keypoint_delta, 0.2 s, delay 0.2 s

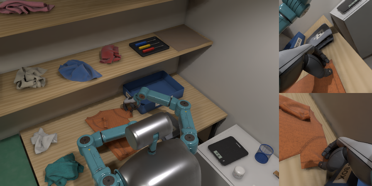R -28 1295 1318, 0 100 0, -90 0 44, 20, tips 15 29 124, 21 64 125, 4 64 125. L 95 1296 1035, 0 100 0, -71 0 -70, 20, tips 15 -29 124, 21 -64 125, 4 -64 125. Base. Camera 1311, 3 65 76, 100 -4 0

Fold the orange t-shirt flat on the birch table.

R494503503491501505512501495t500505500i500492500m500492500 L495503497509500507490500489t500492500i500506500m500506500 B500500500
